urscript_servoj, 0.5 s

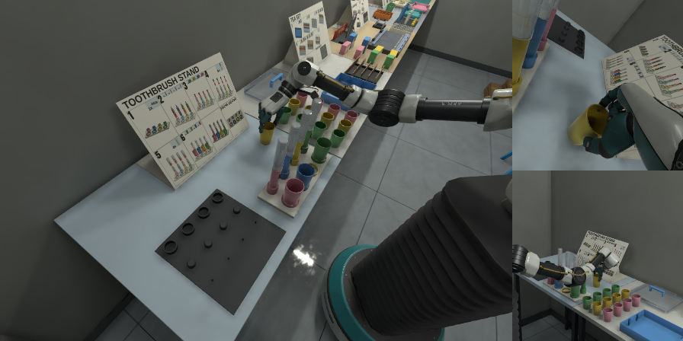R joints 50 42 53 70 -77 -56, 597 -503 63, 17 12 -98, 83 52 21, 31, tips 15 15 124, 15 78 125, 6 44 67, -10 40 59, -21 40 54. Torso joints 286. Base. Camera 772 192 643, -14 -64 -76, -99 12 8
servoj([0.8769, 0.7386, 0.9326, 1.2173, -1.3472, -0.9756])
rq_move(173)
set_thumb([0.015, 0.015, 0.124])
set_index([0.015, 0.078, 0.125])
set_middle([0.006, 0.044, 0.067])
set_ring([-0.010, 0.040, 0.059])
set_little([-0.021, 0.040, 0.054])
set_torso([0.286])
set_base([0.000, 0.000, 0.0000])

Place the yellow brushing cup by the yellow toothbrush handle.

servoj([0.8785, 0.7787, 1.0666, 1.2142, -1.3952, -0.8390])
rq_move(212)
set_thumb([0.015, 0.027, 0.122])
set_index([0.016, 0.067, 0.124])
set_middle([0.006, 0.045, 0.063])
set_ring([-0.011, 0.042, 0.057])
set_little([-0.021, 0.041, 0.052])
set_base([0.000, 0.000, 0.0002])
